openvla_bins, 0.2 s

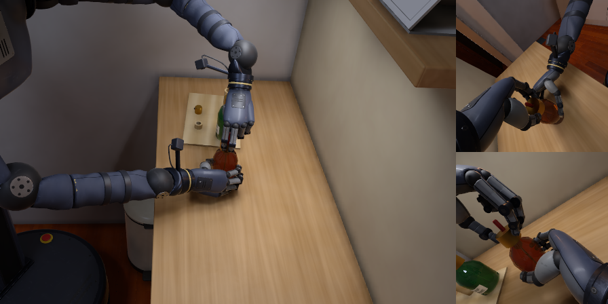R -8 38 1191, 30 -29 91, 93 31 -21, 59, tips 15 10 124, 21 82 125, 4 84 125, -12 84 121, -28 80 110. L 0 -28 1132, -11 75 65, 1 -66 75, 31, tips 15 -23 124, 24 -69 125, 6 -70 125, -10 -43 56, -22 -42 51. Base. Camera 865, 11 -75 -65

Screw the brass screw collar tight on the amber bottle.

128 128 128 128 128 128 116 128 128 128 128 128 128 128 128 128 128 128 128 128 128 128 128 128 128 125 140 140 47 127 139 130 129 122 129 128 122 130 128 128 128 128 128 128 128 128 128
